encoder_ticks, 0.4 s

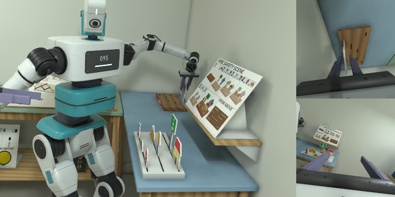R joints -30 33 79 113 -46 91 -63, 276 -421 344, 70 71 -7, 71 -68 21, 128. L joints 63 111 -81 78 -104 84 -70, 116 796 148, -34 31 -89, -66 -75 -1, 32. Torso joints 327. Base. Camera 1070 -884 639, -57 77 -29, 78 62 9
1707,2428,2946,3339,1530,3088,1329,128,2764,3307,1128,2937,863,3006,1253,32,327,0,0,2048

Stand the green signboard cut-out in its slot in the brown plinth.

1707,2429,2946,3339,1531,3088,1331,128,2768,3326,1289,2961,841,3164,1213,32,326,0,0,2048
